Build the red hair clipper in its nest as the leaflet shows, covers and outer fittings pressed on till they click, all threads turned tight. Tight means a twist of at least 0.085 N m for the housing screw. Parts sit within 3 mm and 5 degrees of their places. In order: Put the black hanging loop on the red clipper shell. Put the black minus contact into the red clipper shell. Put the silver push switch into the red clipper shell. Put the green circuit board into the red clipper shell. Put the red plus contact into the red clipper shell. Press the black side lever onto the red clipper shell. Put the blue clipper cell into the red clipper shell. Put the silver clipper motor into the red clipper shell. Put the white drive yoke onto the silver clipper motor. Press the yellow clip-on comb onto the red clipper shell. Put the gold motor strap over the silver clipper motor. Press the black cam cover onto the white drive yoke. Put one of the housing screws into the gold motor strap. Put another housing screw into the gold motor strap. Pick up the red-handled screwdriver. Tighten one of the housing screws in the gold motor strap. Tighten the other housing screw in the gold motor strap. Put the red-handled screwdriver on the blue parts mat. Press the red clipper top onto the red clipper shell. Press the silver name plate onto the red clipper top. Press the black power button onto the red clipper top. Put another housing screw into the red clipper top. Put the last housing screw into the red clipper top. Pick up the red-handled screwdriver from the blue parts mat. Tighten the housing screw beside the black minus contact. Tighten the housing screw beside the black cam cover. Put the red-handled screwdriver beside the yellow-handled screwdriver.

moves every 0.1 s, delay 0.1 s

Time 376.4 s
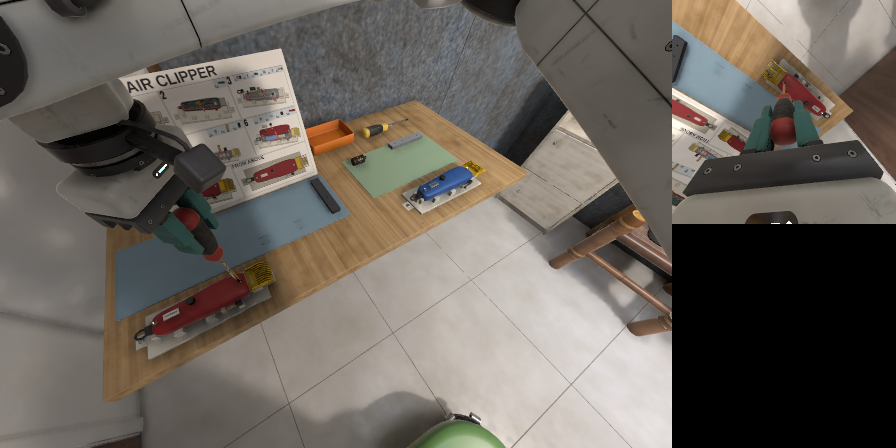C554 R456564290501600500480500402029e537502317 E472554

R501505499500512500500e500497499
R501505499500521500500e500495498
R501505499499516500500e500497499
Re500501500
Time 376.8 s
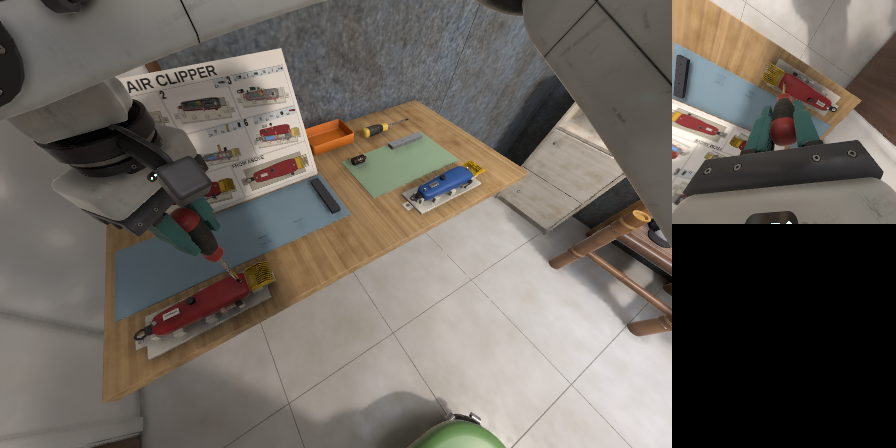C554 R456564290500600500463500407029e537500316 E472554

hold
hold
R500505499499512500500
R500505499499521500500
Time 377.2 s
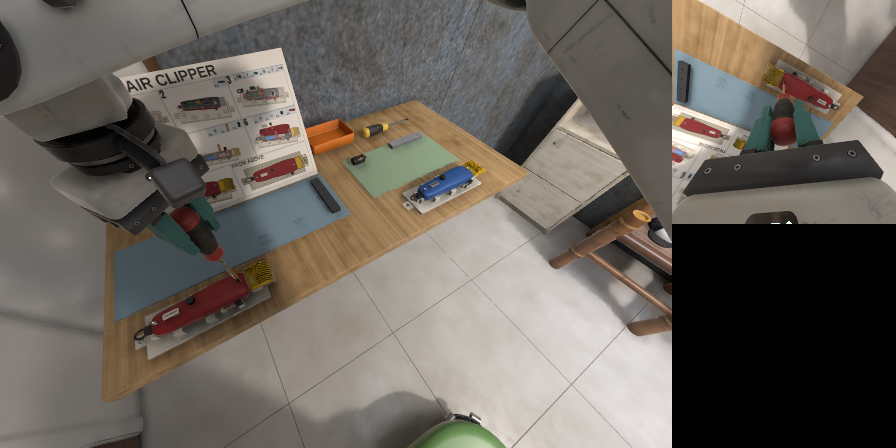C554 R456564290500600500460500408029e537499316 E472554

R500505499500516500500
hold
R501505499499502500500
hold
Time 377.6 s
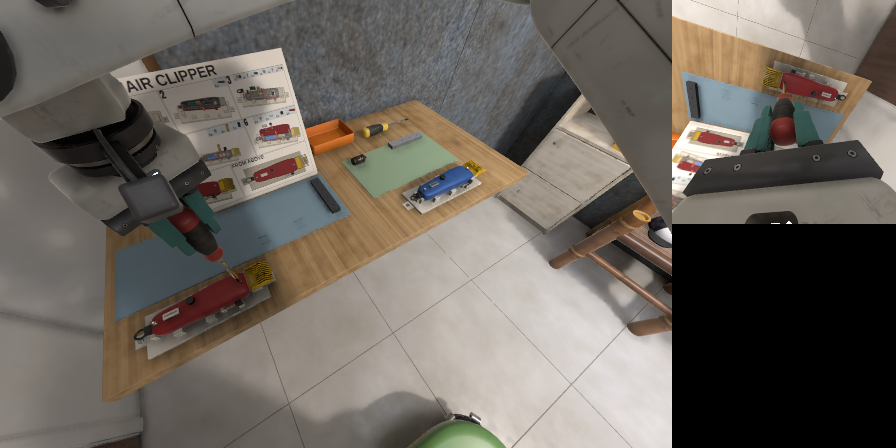C554 R456564290500600500444500417029e537498316 E472554

hold
R500505499499512500500
R500505499499521500500
R500505499499516500500e500505502
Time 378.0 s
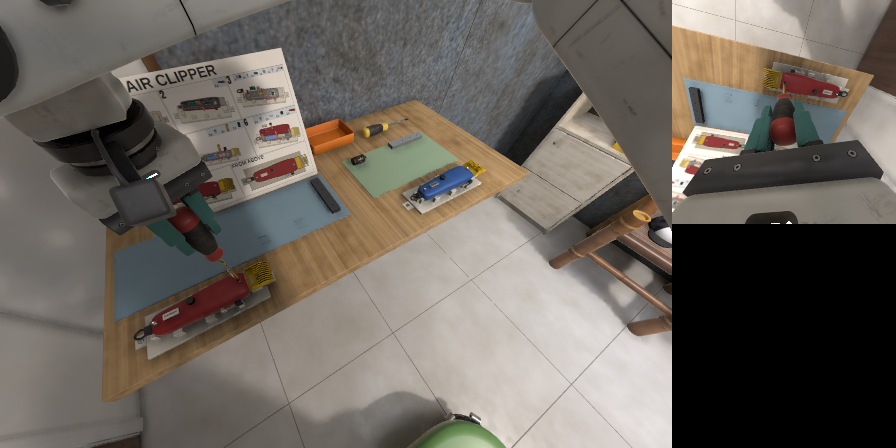C554 R456564290500600500436500423029e537498316 E472554

hold
hold
hold
R500505499500512500500
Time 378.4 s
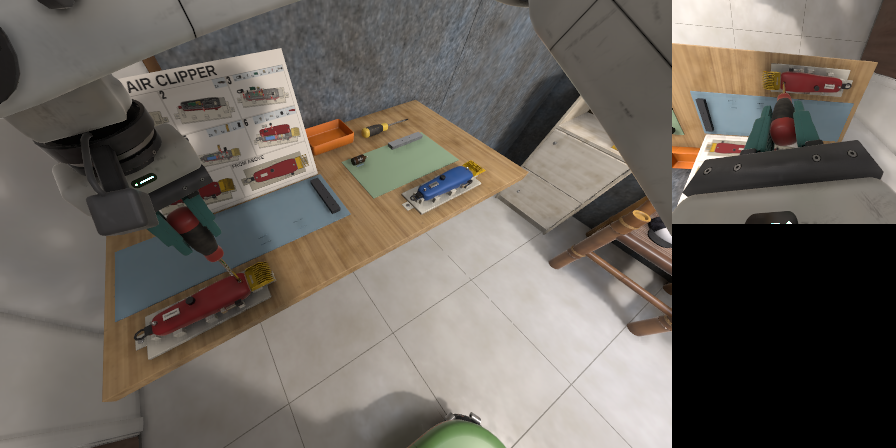C554 R456564289500600500429500429029e537498316 E472554

R500505499500521500500
R500505499499516500500
R501505499499507500500
hold
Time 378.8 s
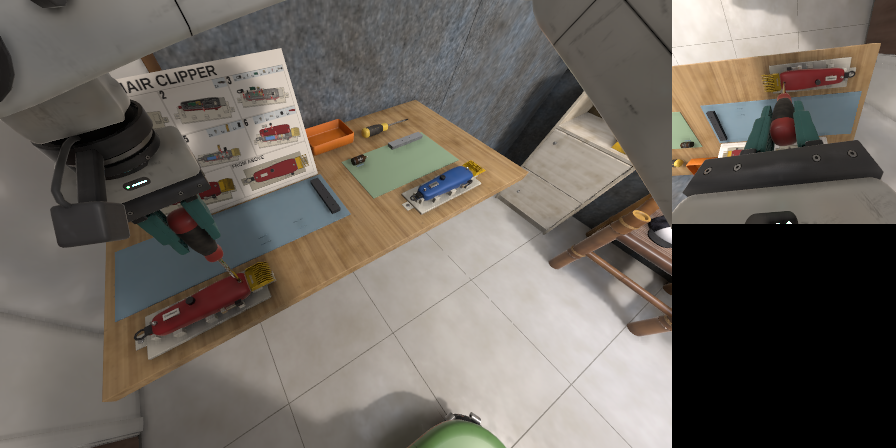C554 R456564289500600500417500444029e537497315 E472554

hold
R500505500499512500500
R500505499499521500500e500512504
R500505499499517500500e500515505
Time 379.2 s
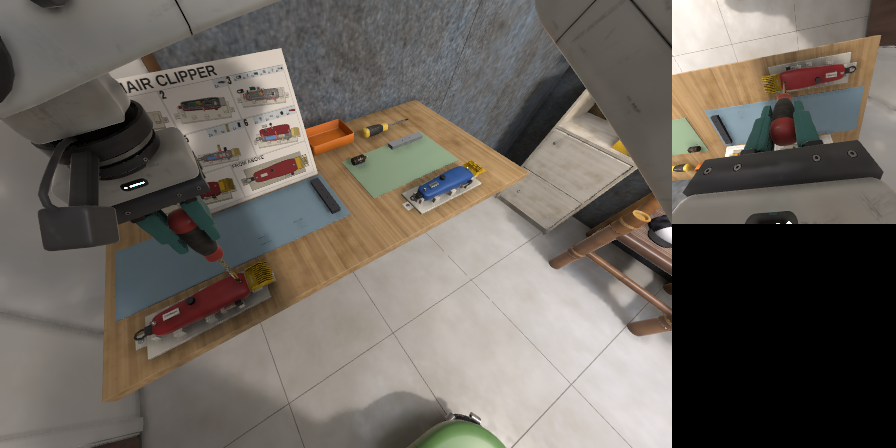C554 R456564289500600500412500453029e537497315 E472554

Re500510503
hold
hold
hold
R501504500499500500490
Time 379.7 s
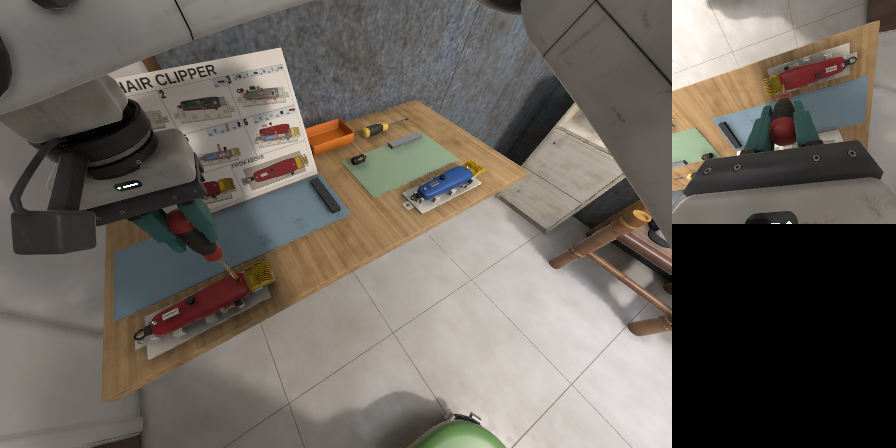C554 R455564289500600500408500460029e537500316 E472554

R501501500499497500500
R501497500
R501493499
R501493499
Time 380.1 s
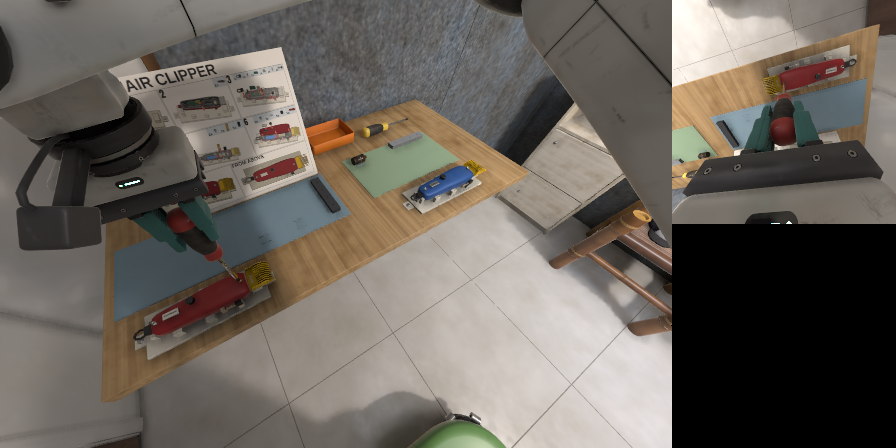C554 R456563289500600499409500458029e537500316 E472554

R500496500500500500500
hold
hold
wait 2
R502489496
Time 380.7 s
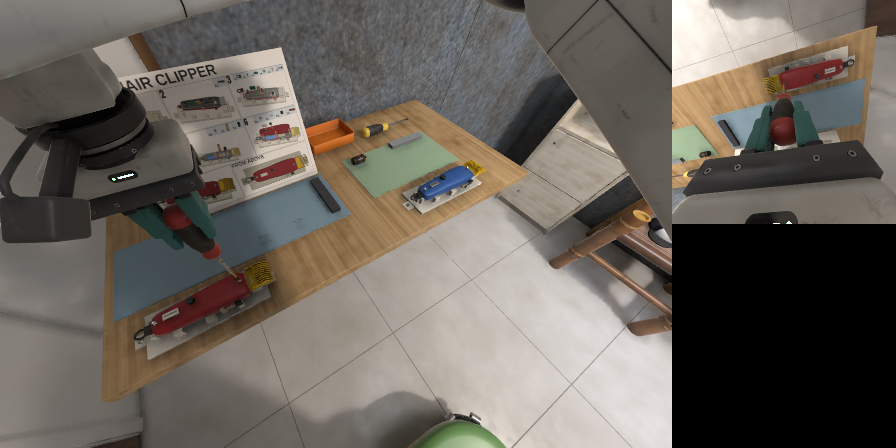C554 R456561289500600499409500458029e537499316 E472554

R506480489
R515484474e504500501
R523494461e504505503
R522499463
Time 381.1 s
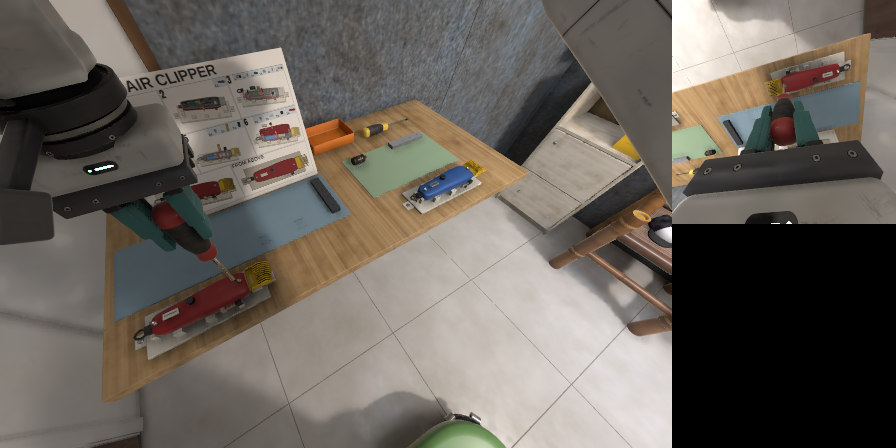C554 R460556281500600499409500458029e539498316 E472554

R516500473
R508501486
R503500495
hold
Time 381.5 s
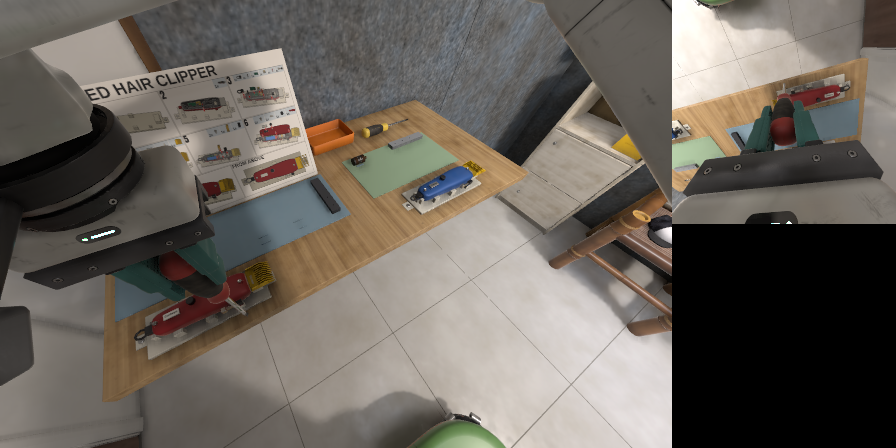C554 R466556272500600499409500458029e540498316 E472554

hold
hold
B501496500
B503488500
B506479500
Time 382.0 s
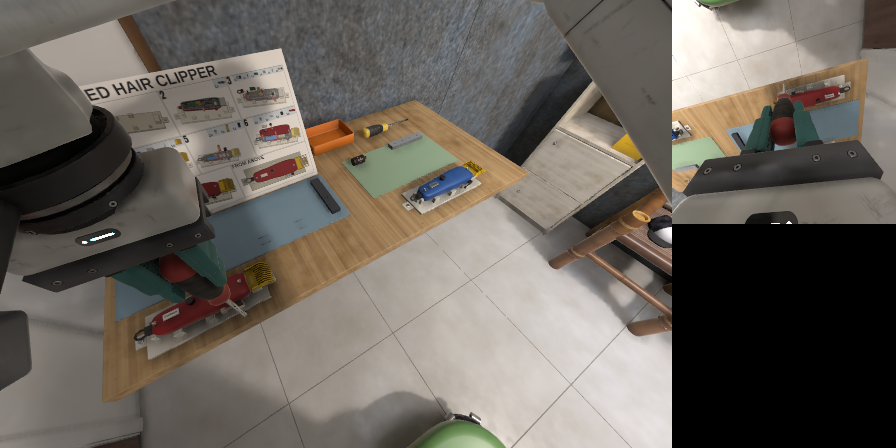C554 R466556272500600499409500458029e540498316 E472554

B508471500
B510463500
B512456500
B513450500
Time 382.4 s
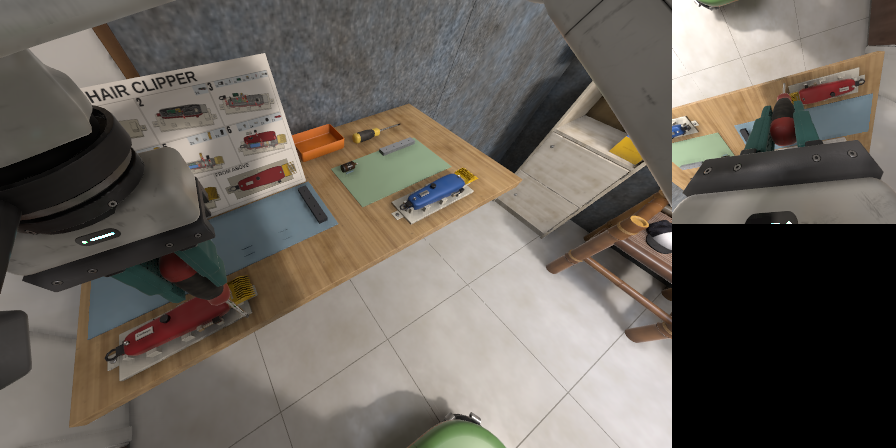C554 R466556272500600499409500458029e540498316 E472554

B515445500
B516441500
B517438501
B517435501
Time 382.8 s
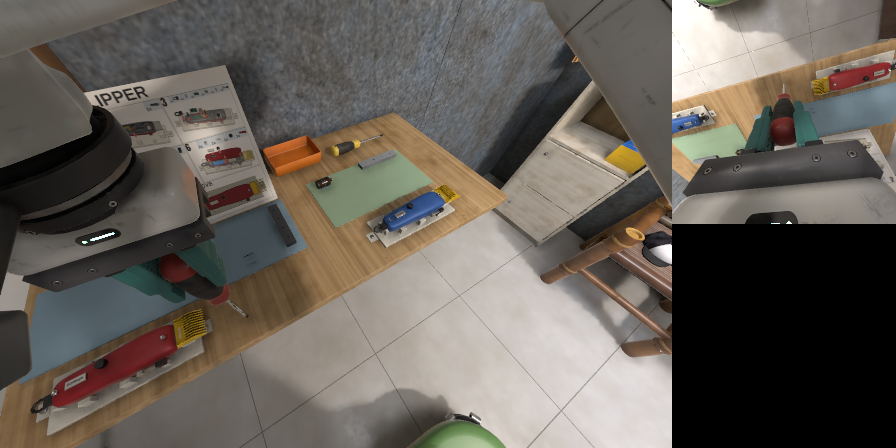C554 R466556272500600499409500458029e542498319 E472554

B518434500
B518434500
B517436500
B516439500
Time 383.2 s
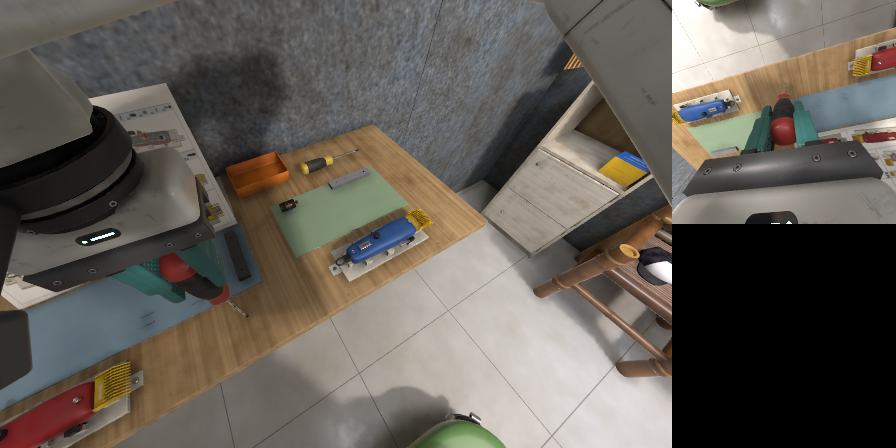C554 R466556272500600499409500458029e540498316 E472554

B515442500
B515447500
B513453500
B511459500
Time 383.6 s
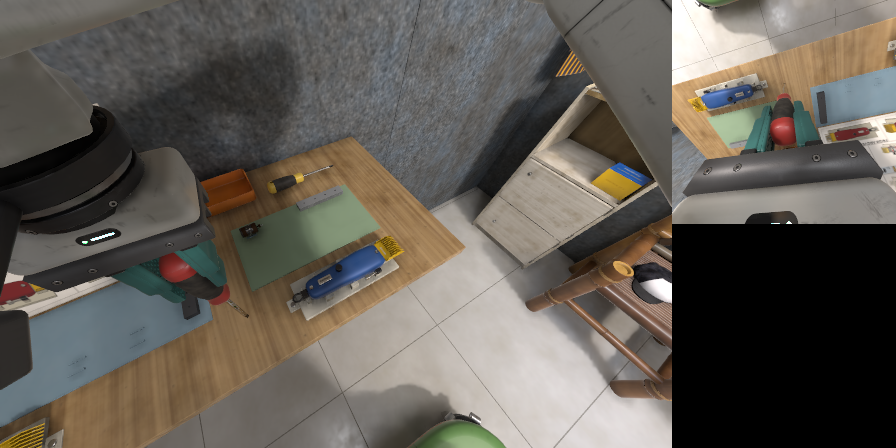C554 R466556272500600499409500458029e539498316 E472554

B509466500
B507474500
B505483500
B502492500
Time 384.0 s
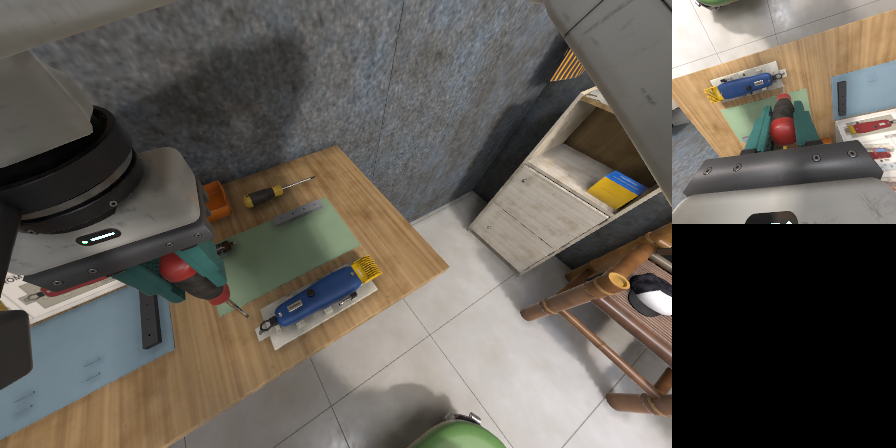C554 R466556272500600499409500458029e540498317 E472554

hold
hold
hold
hold
